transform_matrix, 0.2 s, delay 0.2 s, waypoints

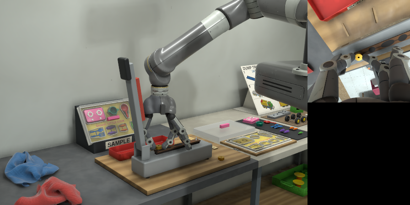R 464 332 115, 0 1 -100, -10 -100 -1, 19, tips 0 -22 175, 30 102 174, 0 20 178, -30 98 175. Camera -691 689 543, 93 -27 -23, -28 -96 1
matrix: 0.995 -0.100 0.001 0.464 -0.100 -0.995 0.005 0.332 0.001 -0.005 -1.000 0.115; gripper: 0.019; thumb: 0.000 -0.022 0.175; index: 0.030 0.102 0.174; middle: 0.000 0.020 0.178; ring: -0.030 0.098 0.175

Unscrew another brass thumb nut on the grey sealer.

matrix: 0.919 -0.394 0.002 0.464 -0.394 -0.919 0.004 0.331 0.001 -0.005 -1.000 0.115; gripper: 0.022; thumb: 0.000 -0.025 0.175; index: 0.030 0.104 0.174; middle: 0.000 0.022 0.178; ring: -0.030 0.100 0.174
